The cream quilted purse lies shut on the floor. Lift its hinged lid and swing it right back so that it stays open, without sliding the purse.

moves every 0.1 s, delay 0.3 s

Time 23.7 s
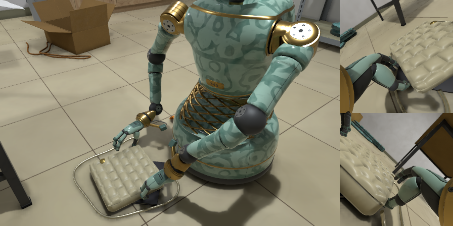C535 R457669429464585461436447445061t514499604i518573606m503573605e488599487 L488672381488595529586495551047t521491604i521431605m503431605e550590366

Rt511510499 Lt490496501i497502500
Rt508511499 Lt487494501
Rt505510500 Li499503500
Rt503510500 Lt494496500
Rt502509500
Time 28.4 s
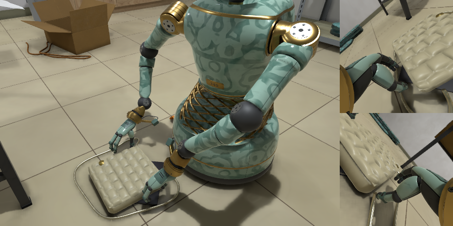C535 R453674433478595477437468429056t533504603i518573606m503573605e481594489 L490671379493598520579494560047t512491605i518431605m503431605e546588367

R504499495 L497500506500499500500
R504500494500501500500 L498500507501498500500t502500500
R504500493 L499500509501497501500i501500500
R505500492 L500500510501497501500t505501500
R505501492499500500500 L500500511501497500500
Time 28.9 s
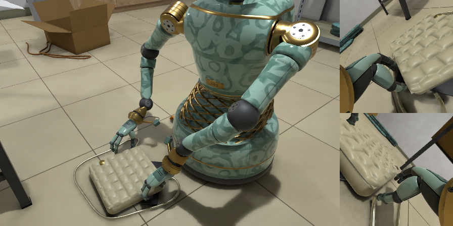C535 R455673431477594473437465431058t529502603i518573606m503573605e482594488 L489672381493598519578494562047t510490604i517431605m503431605e545589370

R505501491 L501500511501498500500
L500500510501499501500
L498500509t509503501i503502500
Lt510504501
Lt511504501i504502500
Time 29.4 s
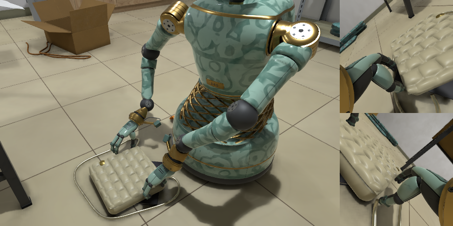C535 R456673429477594474436465431059t522500604i515571606m503573605e483595488 L489672383492598518574494567045t506488604i515430605m503431605e545589370

R504502495498500500500 Lt513504501i504503500
R501502498498498500500 L500500505502502501500t514504501
R498502502498496500500 L502500502502504501500t515504501i505503501
R496501505499496500500 L503500499501504501500t516504500
R495501505499497500500 L503500496500504500500t515503500i504502500
R493500498500501500500 L494500491500504500500
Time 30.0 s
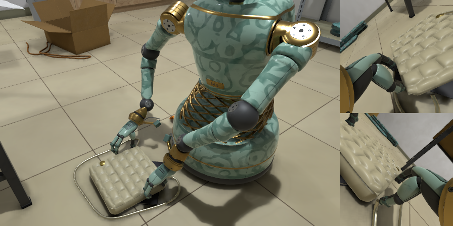C535 R455673429478594473437466430059t522500604i515572606m503573605e482595488 L490672383491598518574494567046t507490604i516431605m503431605e545589370

R493499491501505499500 L485500488t509501500i499499500
R497499490500505499500 L486499494i497498500
R502500492500504500500 L492499503t506498500
R505500492500504500500 L494499508t506497500
R507500491499504500500 L495500509t506496500
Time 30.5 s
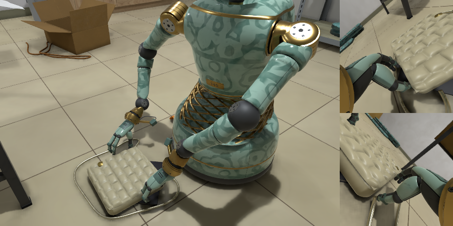C535 R452673430480594473438467429059t528501603i518573606m503573605e480594487 L488672379493598519578494562050t519494605i521433605m503431605e545588369

R507500492499504499500 L495500509501498501500t507496500
R506501492499503499500 L496500509t509495500
R506501493 L496500509t511495500
Ri503501500 Lt513495500
R505501494t514504499 Lt514495500
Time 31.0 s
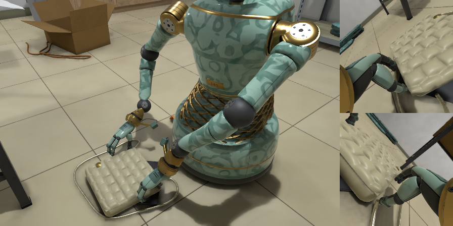C535 R453673427478595476434467433059t521500604i515572606m503573605e482596487 L485672379493598519578494563050t510493604i516431605m503431605e543588372

Lt515495500
L498500508t517498500i503500500m500498500
R507501497498499500500 L501500509e503504501
R510501499498498500500 L504500509t518498499
R512501501499497499500 L507500509t519499499i504501500
R512501502499497499500 L508499509t519499500i504501501
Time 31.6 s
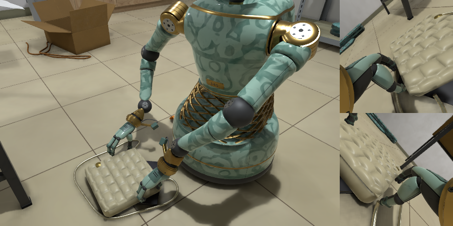C535 R453673427478595476433467434060t519500604i515571605m503573605e482596487 L485672380492598518577494563049t508491604i515429605m503430605e543588372

R510501502499497500500i503500500 L507499508501501500500t519499500
R507501503499496500500 L505500506501502500500t518499500
R502501504499495500500 L504500502501503501500
R498501506499494500500 L504499498501503501500t516500499i501501500
R496500507499494500500 L504499495501503500500t513500499i500501499
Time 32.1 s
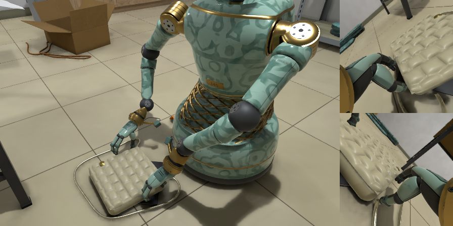C535 R456673429479594475436467431059t522502604i515573605m503573605e483595488 L490672381492598519578494563050t512491604i519429606m503429605e546589369

R496500507500495500500 L504500495501502500500i498500499
R497500504 L503500496i498499500
L501500498500500500500t497501500
R500499500500500500500 L500500500t492501501
Lt489501501
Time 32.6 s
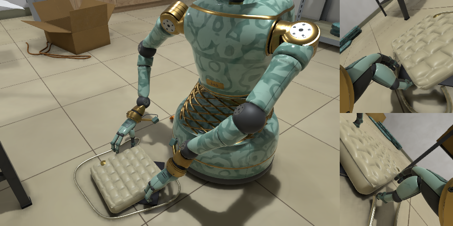C535 R455673433482594472443467425056t533504603i518573605m503573605e479592488 L492672379493598520581494558050t527492604i520430605m503429605e548588366

R499500500 L501500500t488500501
R496499499500501500500 L502500498t491500500
R493498498500502499500 L502500495
R491498496501503499500 L495500494
R492499495e502503499 L487500495
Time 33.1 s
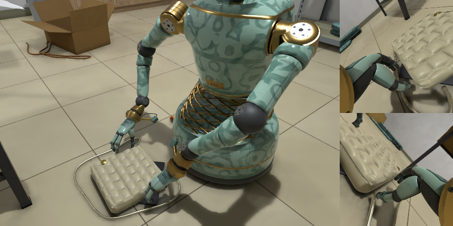C535 R454673433482594472444467424056t533504603i518573605m503573605e479592488 L492672379493598520581494558051t518493605i518429606m503429605e548588365

R495500495500502500500 L484499498
R498501496 L486499500
R499501497 L491499501
L497500501
hold
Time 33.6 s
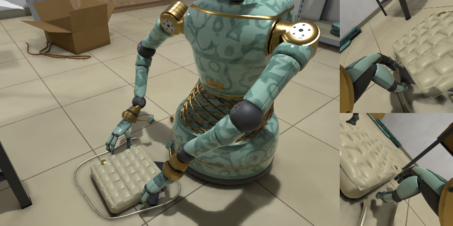C535 R451673431482595473440468426056t533504603i518573605m503573605e479593488 L488672377493598520581493558051t513493605i518429606m503429605e546588368

hold
R503499497500503500500 L500500503500498500500
R504499495500506500500 L499500507500497501500
R504500495500506500500 L498499508
R505500495501504500500 L497499507500499500500
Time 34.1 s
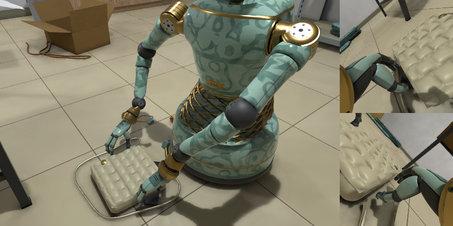C535 R450673430482595473440468427056t533504603i518573605m503573605e479593487 L486672377493598520581494558051t513493605i518429606m503429605e544588370

R505500495500503500500 L496500506500499500500
R505500494500503500500t506500499 L496500507500499500500
R505500493500503500500t512501498 L496500508t503500500
R505500493t515502497 L497500508t505500500
R505500494499501499500 L497500508t507501501i502501500
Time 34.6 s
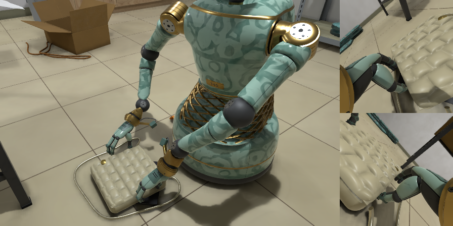C535 R452673428480595476434469432056t531503603i516572605m503573605e482596487 L485672379492598519579494561051t510492604i516429605m503429605e543588372

Lt509501501i504502500
Rt516503496 Lt511502501i505502500
Lt512502501
Lt514502500i506502500
R505500494498499500500 L498500509t515502500i506503500
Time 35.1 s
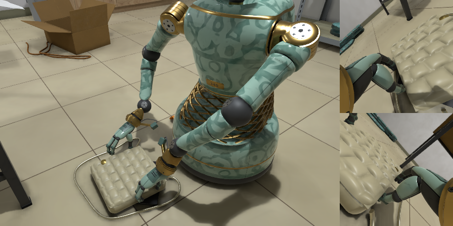C535 R453673427479595477431469434058t529501604i515570605m503573605e483596487 L484672379493598518578494562051t506491604i515428605m503429605e542588373

R506500493498498501500 L497500510502502501500t515502500i506503500
R506500492497497502500 Lt516502500
R506499492496497503500t509504498 L497500511502503501500t517502500
R507498493495498505500t512504498 Lt518502500i506504500
R507498493495499505500t514504497 Lt518502500
R506498493496500503500t517504496 Lt519501501i506504501
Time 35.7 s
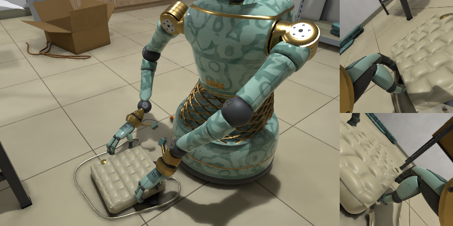C535 R453673427477594475434466433058t530500603i514569605m503573605e483596487 L484672379493598518578494562051t508492604i516428605m503429605e542588373

R506499493t520505495 Lt519501501i506504501
Lt520501500i506504501
Lt521501499i507504500
L497500512t521503499i507502500m500498500
R504500494499501499500 L499500509502504501500t521503499i507501500
R503500496500501497500 L501499505502507501500t521503499
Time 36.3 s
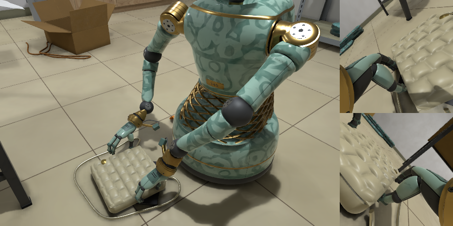C535 R453672427472592472437460434058t530500603i513569605m503573605e485597487 L484672379493598518579494561051t509492605i517429605m503429605e542588373

R502500497499501497500 L503499502502509501500t520504499
R501500498499501498500t506504499 L504500499502510501500i505500500
R500500500 L504500497502508501500
R499499501499499499500t503504500 L504500497502506500500i503499500
R496499504499496499500i501501500 L503500497t505502499
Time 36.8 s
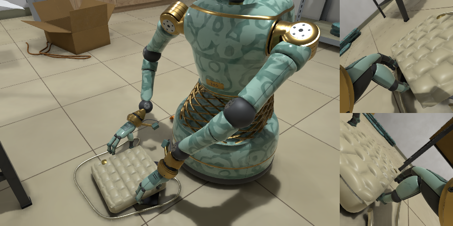C535 R453672428474593473436463433058t532500603i516569605m503573605e484597487 L486672377494598518583495555053t518494605i520429605m503427605e543587370

R494500506500495498500i500501500 L502500498500501500500t501502499i500498500
R496500505501496499500t502502499 Lt496501500i497498500
R498500503 Lt488499501i495499500
R500500501500500500500 Lt487498501i495499500
Lt488498501
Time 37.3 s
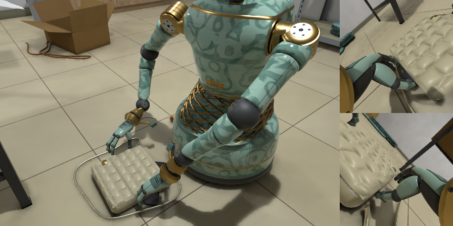C535 R451672429478593472438464430056t536504603i518572605m503573605e481595487 L487672376495598521588494547056t530497604i524428605m503427605e545587368

Rt496503501i500498500m500498500 Lt492498500
Rt481509503i500492500m500495500
Rt481509503
Rt482507501
hold
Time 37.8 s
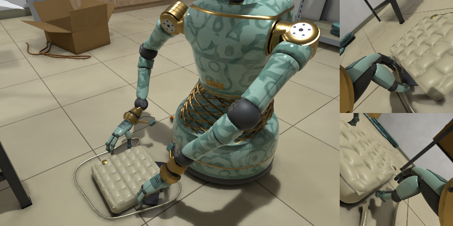C535 R451673430478593472439465429055t536505602i517572605m503572605e481594488 L487672376496598521588494547056t515495605i518427605m503427605e545587368

hold
hold
hold
hold
hold
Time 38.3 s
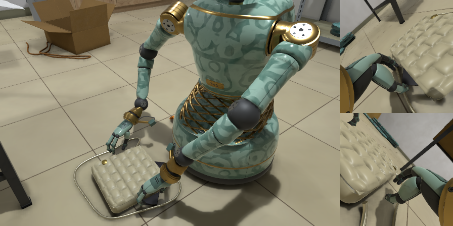C535 R451673430478593472439465429039t513514604i517564605m503568605e481594488 L487672376496598521588494547055t513494604i518427605m503427605e545587368

R501499500498502493500 L501500502500499500500
R501498501497504486500 L502500503500498500500
R502498501496505483500 L502499503500497500500
R502499501496505483500 L502499503500497501500
R502499500496505483500e496496501 L502500504500497501500
R502498501496505483500 L503500503500497500500
R503499501496505483500 L503499503500497500500
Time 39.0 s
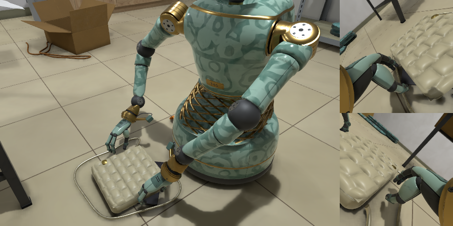C535 R452672430496595468429475435039t513514604i517564605m503568605e478592488 L488672377495598520586494550055t513494604i518427605m503427605e545587367

R502499501496505483500 L502499503500497500500
R502499501496506483500 L502500503500497500500
R502499501496506482500e489495493 L502500504500497500500
R503499500496505482500 L502500503500497500500
R503499501496505483500 L502500503500497501500
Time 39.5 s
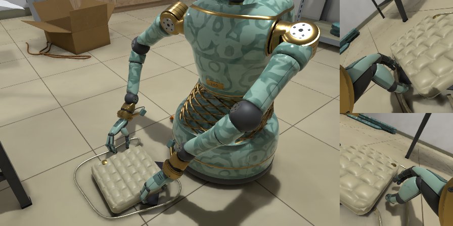C535 R454672430522589460418495443039t513514604i517564605m503568605e474589487 L489672378494598520583494555055t513494604i518427605m503427605e546587367

R503499501496506483500 L503500504500497501500
R503500500496506483500 L502500504500497500500
R504500498497503489500 L500500504
R504500496499501496500 L498500505
R504499495500501499500 L497500506
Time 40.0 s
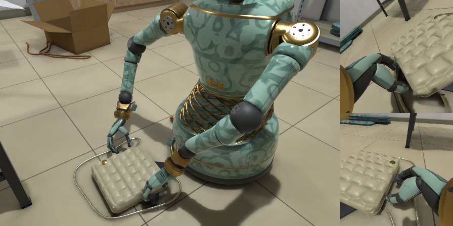C535 R456671431544575451415518451039t513514604i517564605m503568605e470587485 L490672380492598520580495560055t513494604i518427605m503427605e547588367

R504499495500502500500 L496499506
R505500494t501500501i501500500 L496499507
R505500494t504500501i503500500 L496500507t504501500
Rt507500502i504500500 L497500507i502501500
R505500494t509499501i506500500 Lt507501500
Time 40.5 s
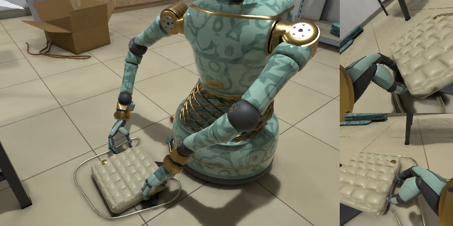C535 R457671429547571448414524454039t510514604i516564605m503568605e471589485 L489672382492598519579495561055t509494604i516427605m503427605e545589369

Rt511499501i506500501 Lt508501501i503501500
Rt513498500i506499501 Lt510501501i504501500
R505499493498500500500 Lt511501501i505501500
R507499492497500501500 L497500509t512501501i506501501
R508498491496500503500 L496500510t513501501
R508498491495500505500 Lt514501501i507501501
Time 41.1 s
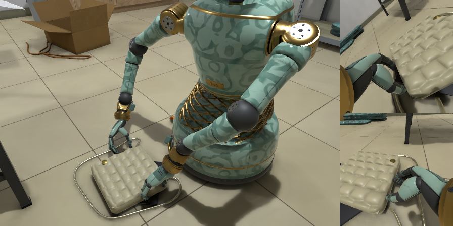C535 R457671429547572449414524455039t513515605i520565606m503568605e471589485 L489672382492598518579495562055t507494604i514427605m503427605e545589369

R508499491493499507500t498500499i495501499e511509501 Lt516501500
R508499491492499509500t497500498i493501499e512510500 Lt517501500
R508499492491500510500t498500498i493501498e514512500 Lt509499500i505502500m500501500
R507500494492500511500t505499499e515512499 Lt505498500i503502500
R506500495492499511500t512498501i505499501e513512497
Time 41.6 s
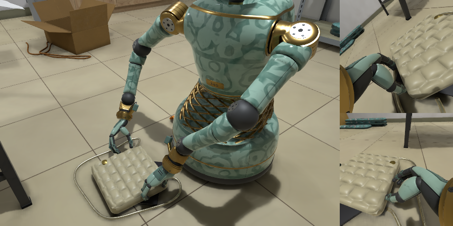C535 R458671429541573445412515454039t512514605i519564606m503568605e475590487 L489672381492598518578495562055t507494604i515427605m503427605e545589370

R506500494492500511500t518497503i507497502e512512495 Li502503500
R506501494492500510500 Lt505500501
R505501494494500506500 Li504503501
Rt501500501i503499500 Lt508501501
R505501492t500501500i504500499 Lm501500500
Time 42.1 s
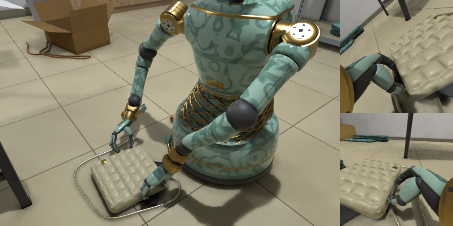C535 R458670429528572437412493453040t510515603i514566605m503568605e481594487 L488672382492598518579495562053t506492604i514425605m503428605e545589370

Rt500502500i505500498 Lt508502501
Ri507499499
R504502492501500498500t502502501
R503505493503500495500t506502501i503499501
R502506494503501493500t510502501i498500501
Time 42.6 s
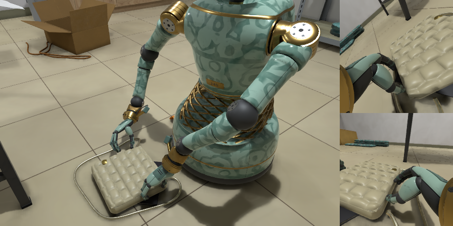C535 R458670429524571434412487454040t512514604i517565604m503568605e482595487 L488672382492598518578495562053t505492604i513425605m503428605e545589370

R503506494503501493500t514502500i493501501
R503506494503501495500t519503500i493501502
R504507495504501495500t524503499i493498502 L499502509
R504508496504501495500t528504498i493497502
R505508496503501495500t528505497i493498501
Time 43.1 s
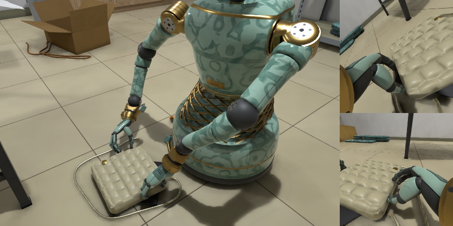C535 R458670428531571437412496452039t507514604i523564605m503568605e479593486 L488671382492598518578495562053t505491604i513424605m503427605e545589370

R505509495503501495500t528505497
hold
hold
R506507496499503502500 L499504508501501500500
R506504497496504507500 L500504507
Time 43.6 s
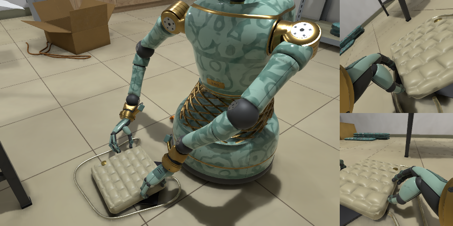C535 R458669428533572439412500452038t508515603i521564607m503568605e477592486 L488671382492598518578495562053t505491604i513424605m503427605e545588370

R504503499496504506500 L501503505
R501502500498503502500t503498502i498500498 L502502503502502501500
R499500500499501500500t498498502i501503498 L503501502502503501500
R497500501501499498500t493497502i502501498 L503500500501503500500
R496502503503499495500t494498501i501500500 L504500496500503500500
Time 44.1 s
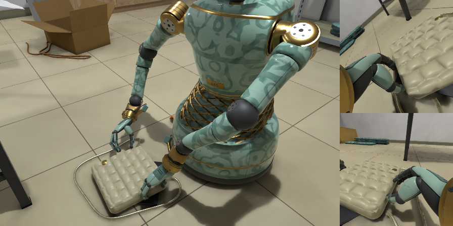C535 R458670430526571435412490453039t515515603i516564607m503568605e481594487 L489671382492598518578495562053t505491604i514424605m504427605e545589370

R497501503503500496500t496499500 L503500497500502500500t502499500
Rt501501500 Lt501501500i500500499m500499501
R500500501t503502499 Li500499500
R500500500500500500500t504502499 Li500499500
Lt500501500
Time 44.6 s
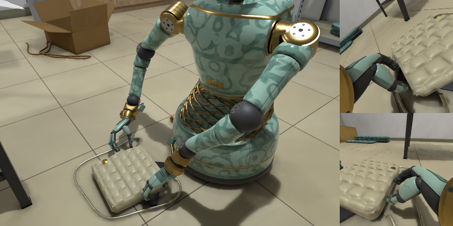C535 R457670431530571437413494452042t509512605i517564605m503568605e478593486 L490672381492598520581495559053t512493605i518428606m504427605e546588368

hold
R500500499501500499500 L500500501500499500500
R500501498503499495500 L500500502500497500500
R500502497505498492500 L500500504500496500500
R502501496504499495500 L499500505
R504500495501501499500 L497500506
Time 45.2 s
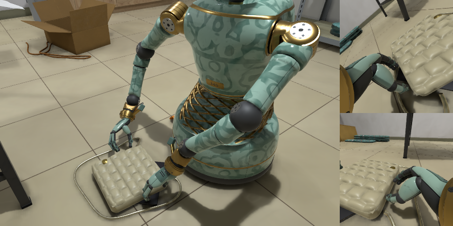C535 R457670431531572437412496452039t513515604i517564605m503568605e478593486 L490672381492598520580495559055t513494605i518427606m504426606e546588368

R505501494 L496500506
R505501493500501500500t501499500i502500500 L496500507t504501500m500500499
R506502493t504498501 L497500507
R506502493499500500500t506498501i505499501 L497500507t507501500i502500500
R506502493t508497501i506498501 Li504500500
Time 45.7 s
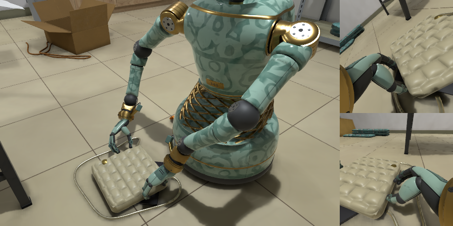C535 R457671430536572441413504452039t511515604i516564605m503568605e475592486 L489672382492598519578495562055t509494604i516427605m504426606e545589369

R506503493t510497501i507498501 L497500508t509501500
Rt510496501i506497501 Li506500500
Lt511501501
R507502492
Lt512501501i507500500
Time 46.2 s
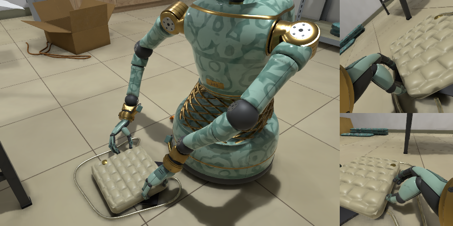C535 R457671429535573441412505453039t513515605i519564606m503568605e476592486 L489672382492598518577495563055t506494604i514427605m504426605e545589370

Lt513501501
Lt514501501i508501501
Lt515501501
R507501492499499499500 Lt516501501i508501501
R507502492 L496500510t517501501
R507502492499499498500 Lt518501500
Lt519501500i508501500
R507502491500499499500 Lt520501500
R507503491500499499500 Lt521501500i508501500
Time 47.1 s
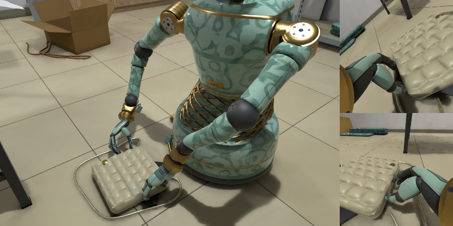C535 R457672429535573441411505454039t515513605i520562606m503568605e476592486 L489672382492598517577495563055t507494604i516427605m504426605e545589370

Rt496502499i495504499
Rt494503498i494507498 Lt521501499
Rt493504497i493509497 Lt521501499
Rt497504497i494509497 Lt521502499
Rt501503499i499509499 Lt521502499
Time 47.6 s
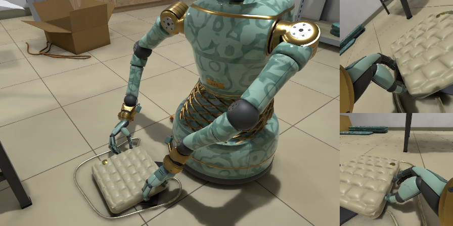C535 R457672429536573442412507454039t514513605i520561606m503568605e475592485 L490672381493598517577495563055t509494604i518427605m504426605e545588370

Rt507501502i505505502
R505505494498500501500
R506505493497498502500t506497504i504496503 L496501511
R507504491497497503500t509493504i505491502 L496500512502500501500i504501501
R507503490497498503500t512491504i506491502 Lt519500499
